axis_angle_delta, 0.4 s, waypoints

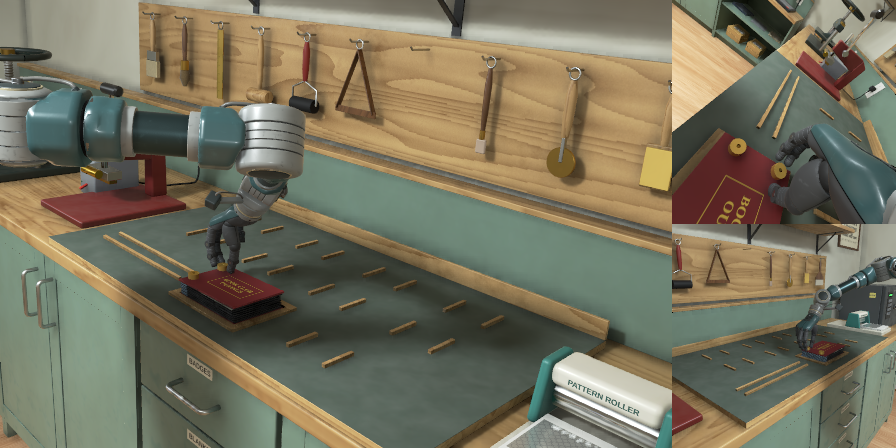R 498 -279 69, 0 1 -100, 53 85 1, 31, tips 15 25 125, 24 70 126, 6 70 125, -10 40 66, -21 39 59. Base. Camera -762 -842 612, 92 24 -31, 28 -96 6

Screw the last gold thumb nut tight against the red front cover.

position: 0.3 0.2 0.0; rotation: 0.00 0.01 1.00 42.9; gripper: 3.1; thumb: 0.0 0.1 0.0; index: 0.0 0.0 0.0; middle: 0.0 0.1 0.0; ring: 0.0 0.0 0.0; little: -0.1 0.0 0.0
base: 0.0 0.0 0.0
